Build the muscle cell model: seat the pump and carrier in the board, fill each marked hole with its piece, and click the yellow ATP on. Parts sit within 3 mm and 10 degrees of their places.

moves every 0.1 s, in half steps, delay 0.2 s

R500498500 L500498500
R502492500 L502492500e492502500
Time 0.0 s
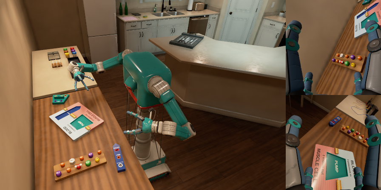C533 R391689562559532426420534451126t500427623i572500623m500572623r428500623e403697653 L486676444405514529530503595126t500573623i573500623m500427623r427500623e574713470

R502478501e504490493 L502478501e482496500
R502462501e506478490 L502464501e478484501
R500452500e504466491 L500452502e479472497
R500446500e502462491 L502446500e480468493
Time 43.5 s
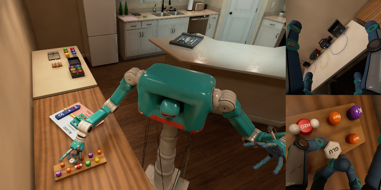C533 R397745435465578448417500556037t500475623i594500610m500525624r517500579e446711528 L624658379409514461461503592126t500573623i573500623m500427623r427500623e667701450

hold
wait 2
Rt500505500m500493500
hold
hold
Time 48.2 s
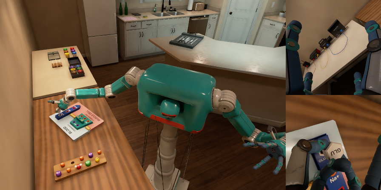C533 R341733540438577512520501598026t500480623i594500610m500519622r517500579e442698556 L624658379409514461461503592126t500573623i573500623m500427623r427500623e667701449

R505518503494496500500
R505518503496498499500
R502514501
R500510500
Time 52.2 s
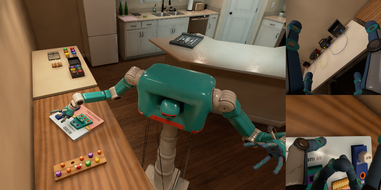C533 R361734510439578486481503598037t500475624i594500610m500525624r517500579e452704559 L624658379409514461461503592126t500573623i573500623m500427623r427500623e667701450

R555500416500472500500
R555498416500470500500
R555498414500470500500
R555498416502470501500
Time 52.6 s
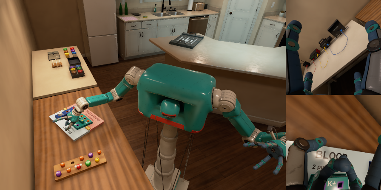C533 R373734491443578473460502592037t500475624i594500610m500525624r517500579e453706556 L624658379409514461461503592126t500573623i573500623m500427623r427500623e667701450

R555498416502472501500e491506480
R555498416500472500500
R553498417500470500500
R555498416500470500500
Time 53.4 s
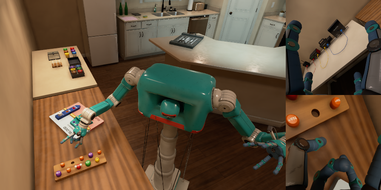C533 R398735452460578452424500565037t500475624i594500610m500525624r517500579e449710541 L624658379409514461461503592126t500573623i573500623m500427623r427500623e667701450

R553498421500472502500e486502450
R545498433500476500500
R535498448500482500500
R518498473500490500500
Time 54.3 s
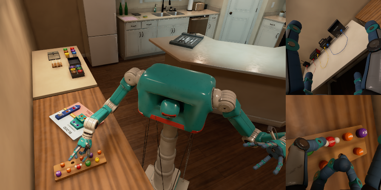C533 R412735431472578444410500544037t500475624i594500610m500525624r517500579e445710528 L624658379409514461461503592126t500573623i573500623m500427623r427500623e667701450

hold
R499498504
hold
R500496500
hold
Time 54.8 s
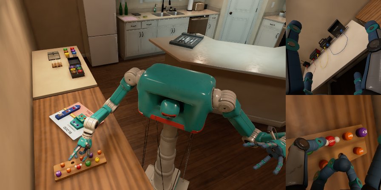C533 R412735431472578444410500544037t500475624i594500610m500525624r517500579e446710529 L624658379409514461461503592126t500573623i573500623m500427623r427500623e667701450

hold
R497506495
R492514485
R491522480
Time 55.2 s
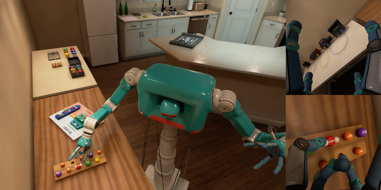C533 R411736431472578444410500544037t500475624i594500610m500525624r517500579e445710528 L624658379409514461461503592126t500573623i573500623m500427623r427500623e667701450

R491526480500502500500
R494530485
R498530492
R500524498
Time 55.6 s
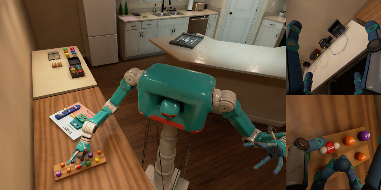C533 R409742427472578445411500545037t500475624i594500610m500525624r517500579e446711524 L624658379409514461461503592126t500573623i573500623m500427623r427500623e667701450

R500518500
R500510500
hold
hold
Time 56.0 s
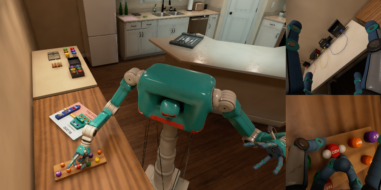C533 R409746426472578444411500545037t500475624i594500610m500525624r517500579e448712524 L624658379409514461461503592126t500573623i573500623m500427623r427500623e667701450

hold
hold
Rt500507500m500491500
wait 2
Rm500496499
Rt500501499
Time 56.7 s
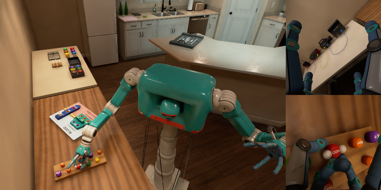C533 R409746426472578444411500545026t500480624i594500610m500519624r517500579e448712523 L624658379409514461461503592126t500573623i573500623m500427623r427500623e667701450

Rt500502498m500497498
Rt500503498m500496498
Rt500504498m500495498
Rt500505499m500494498
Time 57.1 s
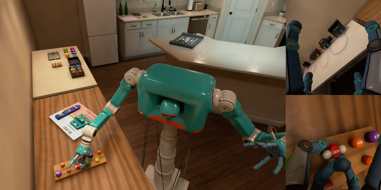C533 R409746426472578444411500545023t500481623i594500610m500518623r517500579e448712524 L624658379409514461461503592126t500573623i573500623m500427623r427500623e667701450

hold
Rm500493498
hold
R500494500
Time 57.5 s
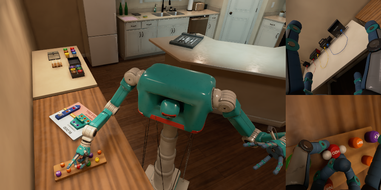C533 R409746426472578444411500545022t500482623i594500610m500517623r517500579e448712524 L624658379409514461461503592126t500573623i573500623m500427623r427500623e667701450

R500472500
R499448504
R493432522500504500500e479486515
R484426545500512500500e479484530
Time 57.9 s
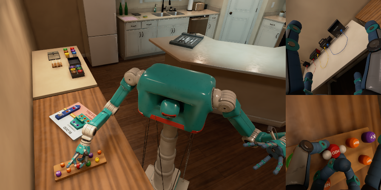C533 R409741426472578444411500545022t500482623i594500610m500517624r517500579e446711524 L624658379409514461461503592126t500573623i573500623m500427623r427500623e667701450

R475452574500520500500
R468482595502524500500
R464494604502526500500
R464496604500526500500
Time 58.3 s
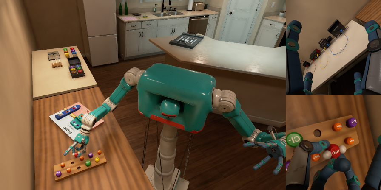C533 R404731441465578449418500557022t500482623i594500610m500517624r517500579e445709534 L624658379409514461461503592126t500573623i573500623m500427623r427500623e667701450

R463498602500526500500
R463498602500526500500
R465498601500528500500e526488564
R465496601500528500500
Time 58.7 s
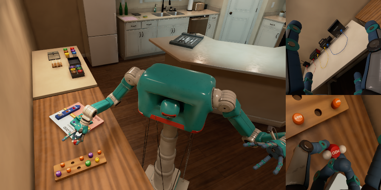C533 R396730465455578457430500572022t500482623i594500610m500517624r517500579e451708549 L624658379409514461461503592126t500573623i573500623m500427623r427500623e667701450

R463496602500526500500
R463498602502526500500
R463498602502528500500
R463498602500528500500
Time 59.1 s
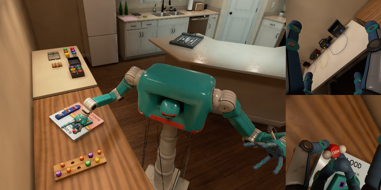C533 R388730488447579467447500585022t500482623i594500610m500517624r517500579e457705561 L624658379409514461461503592126t500573623i573500623m500427623r427500623e667701449

R465498601500526502500e524482539
R465496601500526502500
R463496602500526500500
R463498602502526500500
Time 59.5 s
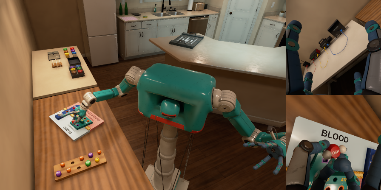C533 R380729511441578479465499594022t500482623i594500610m500517624r517500579e463702570 L624658379409514461461503592126t500573623i573500623m500427623r427500623e667701450

R463498602502528500500
R463498602500528500500e507484519
R463496602500526500500
R463496600502526501500
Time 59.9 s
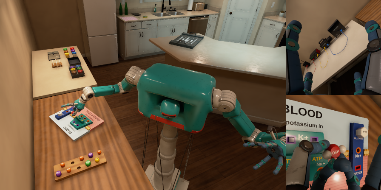C533 R372729534439579492485499599022t500482623i594500610m500517624r517500579e466699575 L624658379409514461461503592126t500573623i573500623m500427623r427500623e667701450

R464502597502524500500
R467506593500522500500
R473510575500514502500
R481512550500506502500
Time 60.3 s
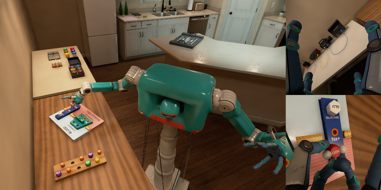C533 R364730556438579503504499600022t500482623i594500610m500517624r517500579e465696577 L624658379409514461461503592126t500573623i573500623m500427623r427500623e667701450

R492506525500504500500
R498500507
hold
hold
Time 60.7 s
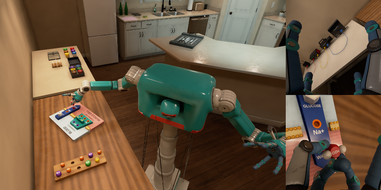C533 R362732563438578505507499600022t500482623i594500610m500517624r517500579e465695577 L624658379409514461461503592126t500573623i573500623m500427623r427500623e667701450

hold
hold
R501498498
hold
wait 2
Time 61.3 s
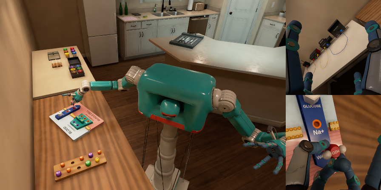C533 R362732563438578505507499600022t500482623i594500610m500517624r517500579e465695577 L624658379409514461461503592126t500573623i573500623m500427623r427500623e667701450

R500510500e500500502
R498520499e501504498
R498522500499500502500e502508493
R500520500
R500518500
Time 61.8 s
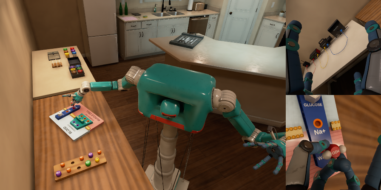C533 R361735562438578505507499600022t500482623i594500610m500517624r517500579e465696577 L624658379409514461461503592126t500573623i573500623m500427623r427500623e667701450

R500514500
R500510500
R500508500
R500506500
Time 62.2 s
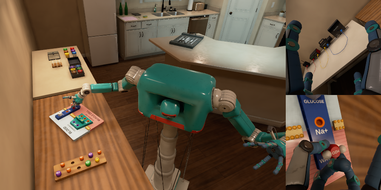C533 R361739563437578505507500600022t500482623i594500610m500517624r517500579e465698575 L624658379409514461461503592126t500573623i573500623m500427623r427500623e667701450

R500506500
hold
hold
hold
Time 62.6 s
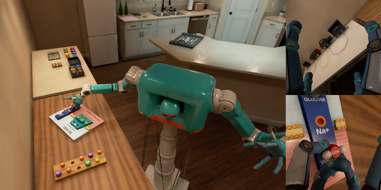C533 R361740563437578505507500600022t500482623i594500610m500517624r517500579e466698575 L624658379409514461461503592126t500573623i573500623m500427623r427500623e667701450

hold
hold
hold
hold
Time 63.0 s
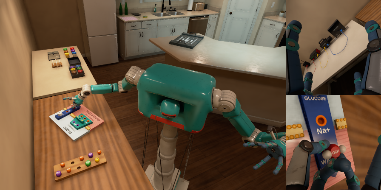C533 R361741563437578505507500600022t500482623i594500610m500517624r517500579e466698575 L624658379409514461461503592126t500573623i573500623m500427623r427500623e667701450

R500496502
hold
hold
hold
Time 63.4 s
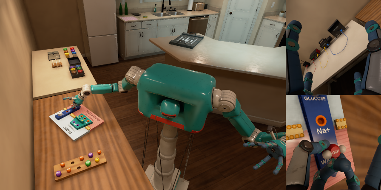C533 R361740563437578505507500600022t500482623i594500610m500517624r517500579e466698575 L624658379409514461461503592126t500573623i573500623m500427623r427500623e667701450

R500506500
R500510500
R500508500
hold
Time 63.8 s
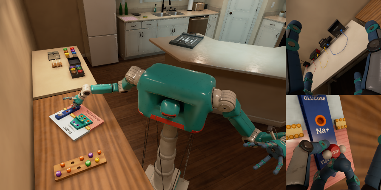C533 R361742563437578505507500600022t500482623i594500610m500517624r517500579e466699575 L624658379409514461461503592126t500573623i573500623m500427623r427500623e667701450

hold
Rt500494500m500506500
Rt500489500m500510500
Rt500486499m500509499
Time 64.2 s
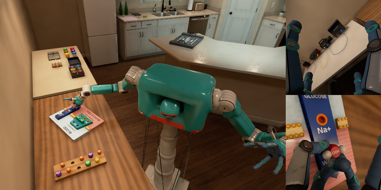C533 R361742563437578505507500600022t500482623i594500610m500517624r517500579e466699574 L624658379409514461461503592126t500573623i573500623m500427623r427500623e667701450

Rt500494500m500507500
Rt500502500m500501500
Rt500506500m500498500
Rt500506500
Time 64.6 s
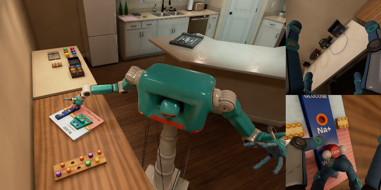C533 R361742563437578505507500600042t500470623i594500610m500525623r517500579e466699574 L624658379409514461461503592126t500573623i573500623m500427623r427500623e667701450

hold
hold
hold
hold
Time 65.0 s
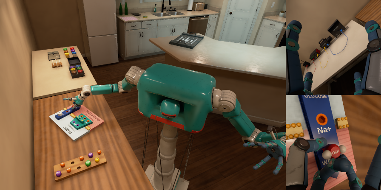C533 R361742563437578505507500600033t500477623i594500610m500524623r517500579e466699574 L624658379409514461461503592126t500573623i573500623m500427623r427500623e667701450

R500474500
R500450494500498500500
R506444468500492500500
R514452439500484500500
R518470415500476500500e495494503
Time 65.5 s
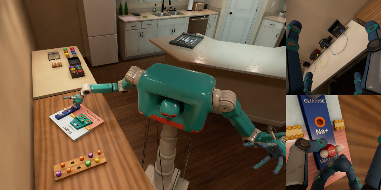C533 R362736561437578504506500600033t500477623i594500610m500523623r517500579e465697576 L624658379409514461461503592126t500573623i573500623m500427623r427500623e667701450

R521490400500472500500e491500496
R522498398500470500500
R522498398500470500500
R522498396500472498500
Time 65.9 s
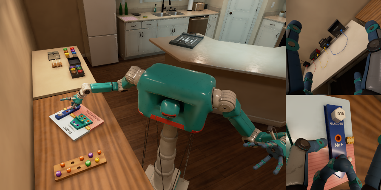C533 R365731542437578493487499599033t500477623i594500610m500523623r517500579e464697575 L624658379409514461461503592126t500573623i573500623m500427623r427500623e667701450

R522500398500472498500
R522500396500470500500
R522498398500470500500e471506476
R520498398498472500500e469504473
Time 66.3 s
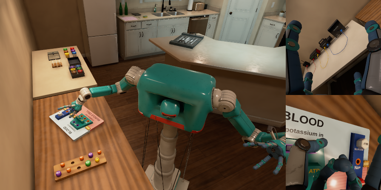C533 R370731521441578481469499595033t500477623i594500610m500523623r517500579e461699572 L624658379409514461461503592126t500573623i573500623m500427623r427500623e667701450

R520498398498472500500
R520498398500470500500
R522498398500470500500
R522500398500472500500
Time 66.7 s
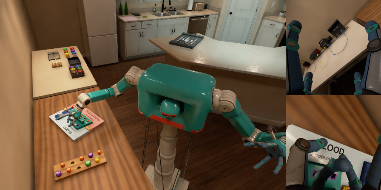C533 R375731495447578466446499584033t500477623i594500610m500523623r517500579e452701563 L624658379409514461461503592126t500573623i573500623m500427623r427500623e667701450

R520498398500472500500
R520498398500470500500
R522498398500470498500e461498444
R522498396498472499500e462498439
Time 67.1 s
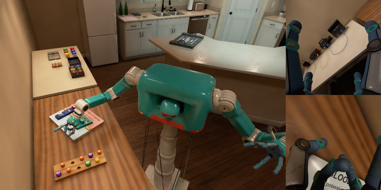C533 R379731472456578456429499570033t500477623i594500610m500523623r517500579e444703551 L624658379409514461461503592126t500573623i573500623m500427623r427500623e667701450

R520498398498472500500
R521502402500474500500
R520506406500478500500
R515510426500486500500
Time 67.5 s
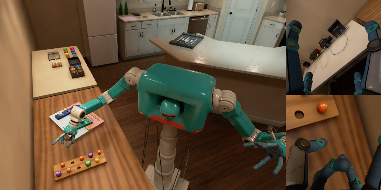C533 R384732449467578447415500553033t500477623i594500610m500523623r517500579e437702536 L624658379409514461461503592126t500573623i573500623m500427623r427500623e667701450

R510512450500492500500
R506508476
hold
hold
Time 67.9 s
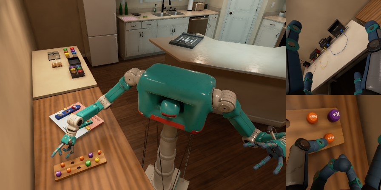C533 R387735434472578444410500544033t500477623i594500610m500523623r517500579e435703527 L624658379409514461461503592126t500573623i573500623m500427623r427500623e667701450

hold
hold
R497506495
R493514487
R491522482
